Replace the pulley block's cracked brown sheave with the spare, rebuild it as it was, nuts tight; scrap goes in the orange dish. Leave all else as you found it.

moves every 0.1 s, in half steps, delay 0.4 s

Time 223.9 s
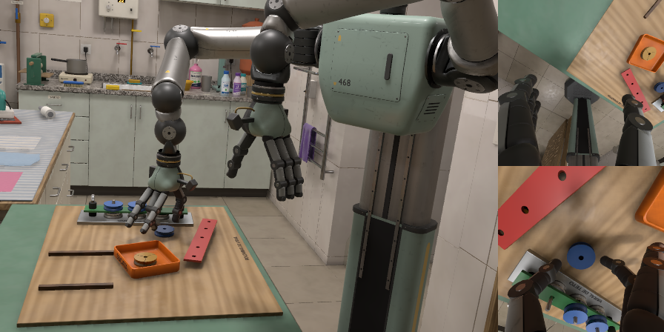C514 R457622570500600500444500417060t500460645i523599632m500538647r477602629e454513635 L509567489500600500430500571126t500576645i523426647m500426647r477426647e579470477

R503520500
R503508500t500505500m500495500
Rt500505500m500495500
R503500500t500505500m500495500
Rt500505500m500495500
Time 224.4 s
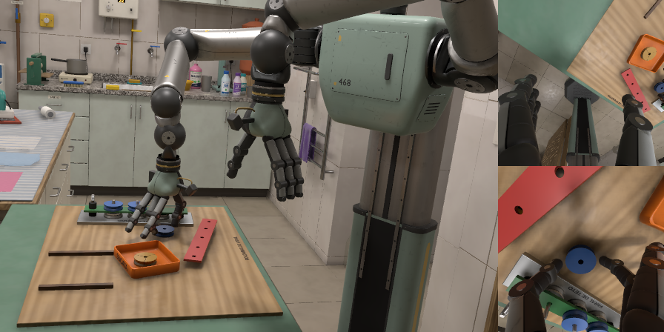C514 R457625570500600500444500417055t500462645i523598633m500535647r477602629e454514634 L509567489500600500430500571126t500576645i523426647m500426647r477426647e579470477

Rt500502499m500496499
Rt500506499i500502498m500489498r500497503
Rt500511498i500499501m500481495r500494505
R504494501t500513497i500496503m500480494r500494505
R503486502500498500500t500514497i500495504m500480494r500494505
R501464506500484500500i500494504m500480494r500494505
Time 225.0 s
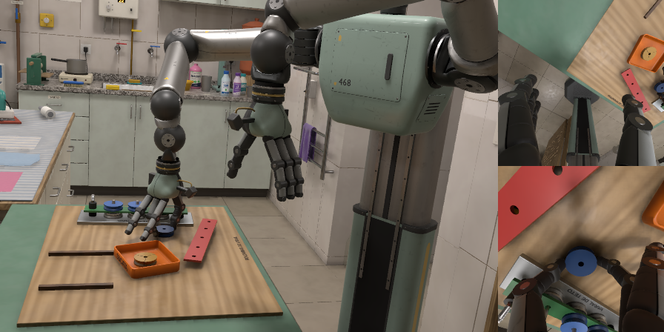C514 R457626570500600500445500417046t500467645i523598633m500531647r477602629e454515633 L509567489500600500430500571126t500576645i523426647m500426647r477426647e579470477

R499444517500468500500t500514497i500494504r500493505
R492436540500452500500r500493505e505464546
R487442563500442500500i500495503r500493504e510462566
R482458577500436500500i500495503r500493504
R482476579501438498500
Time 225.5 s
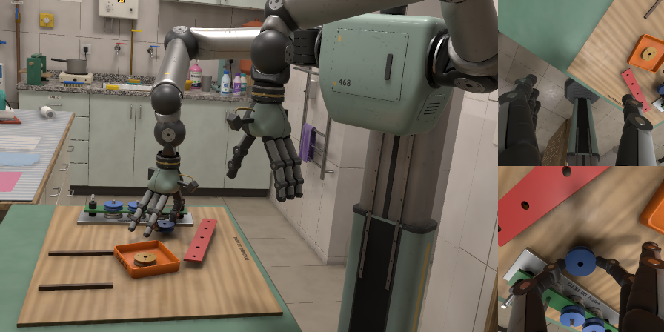C514 R456621571500600500452500412043t500468645i523592638m500529646r477594636e454513635 L509567489500600500430500571126t500576645i523426647m500426647r477426647e579470477

R483490568501446498500i500496502r500494503
R488500551500458500500
R495506526502476501500i500497501r500495502
R500508507i500497501r500496502
hold
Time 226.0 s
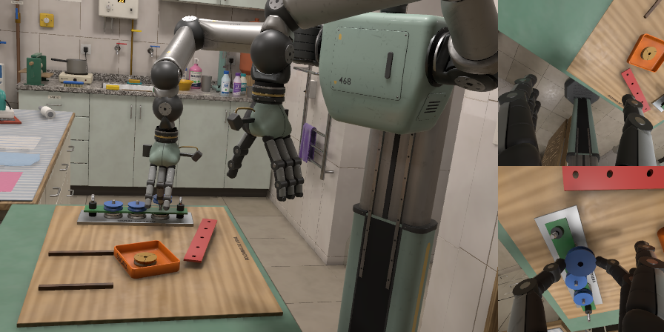C514 R451610589500600500504500400043t500468645i523585642m500529646r477585642e458506654 L509566490500600500430500571126t500576645i523426647m500426647r477426647e578469476

R504500498i500496502r500498501
hold
hold
hold
R504500501
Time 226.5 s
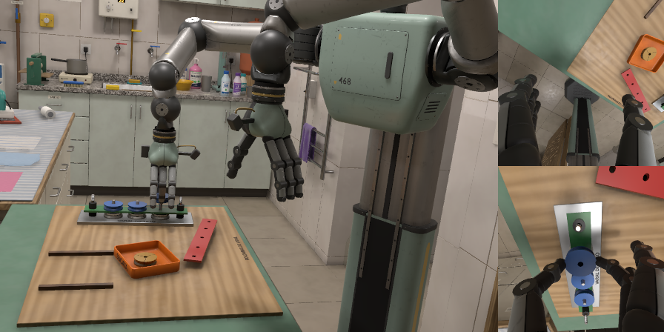C514 R449612594500600500519500402043t500468645i523580644m500529646r477579645e460506659 L509567489500600500430500571126t500576645i523426647m500426647r477426647e579469476

R506500499
R504502498
R501504498
R500506500
R502506501
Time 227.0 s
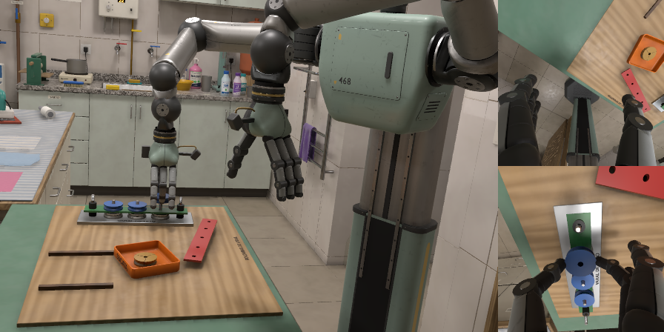C514 R450612594500600500519500402043t500468645i523578645m500529646r477578645e460507659 L509567489500600500430500571126t500576645i523426647m500426647r477426647e579469476

R504508501
R504508501
R503508500
R503508500
R502510501
